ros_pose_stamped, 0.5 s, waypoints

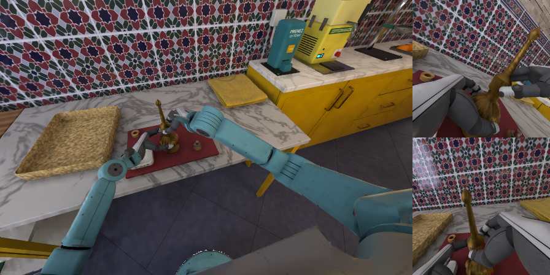R 578 -1 937, 21 71 -68, 96 -29 0, 29, tips 17 25 124, 21 69 125, 4 68 124. L 579 10 873, 10 -95 -30, -99 -10 -1, 70, tips 17 -6 124, 23 -89 126, 4 -92 125. Base. Camera 155 -24 1327, 63 -20 -75, -30 -95 0
right_pose: {position: {x: 0.5784, y: -0.0006, z: 0.9368}, orientation: {x: -0.735, y: -0.545, z: -0.324, w: 0.240}}
right_gripper: {position: 0.0289}
right_thumb: {thumb_x: 0.0168, thumb_y: 0.0249, thumb_z: 0.1244}
right_index: {index_x: 0.0211, index_y: 0.0694, index_z: 0.1247}
right_middle: {middle_x: 0.0038, middle_y: 0.0681, middle_z: 0.1242}
left_pose: {position: {x: 0.5785, y: 0.0098, z: 0.8727}, orientation: {x: 0.596, y: -0.544, z: 0.441, w: 0.393}}
left_gripper: {position: 0.0698}
left_thumb: {thumb_x: 0.0171, thumb_y: -0.0056, thumb_z: 0.1244}
left_index: {index_x: 0.0225, index_y: -0.0891, index_z: 0.1255}
left_middle: {middle_x: 0.0039, middle_y: -0.0916, middle_z: 0.1250}
base: {forward: 0.0000, left: 0.0000, turn_left: 0.000}

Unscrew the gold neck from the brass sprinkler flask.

right_pose: {position: {x: 0.5805, y: -0.0004, z: 0.9362}, orientation: {x: -0.616, y: -0.674, z: -0.272, w: 0.302}}
right_gripper: {position: 0.0141}
right_thumb: {thumb_x: 0.0185, thumb_y: 0.0604, thumb_z: 0.1104}
right_index: {index_x: 0.0203, index_y: 0.0468, index_z: 0.1170}
right_middle: {middle_x: 0.0043, middle_y: 0.0587, middle_z: 0.1211}
left_pose: {position: {x: 0.5778, y: 0.0099, z: 0.8688}, orientation: {x: 0.597, y: -0.545, z: 0.435, w: 0.397}}
left_gripper: {position: 0.0550}
left_thumb: {thumb_x: 0.0171, thumb_y: -0.0445, thumb_z: 0.1174}
left_index: {index_x: 0.0207, index_y: -0.0637, index_z: 0.1226}
left_middle: {middle_x: 0.0059, middle_y: -0.0766, middle_z: 0.1240}
base: {forward: -0.0001, left: 0.0001, turn_left: 0.000}
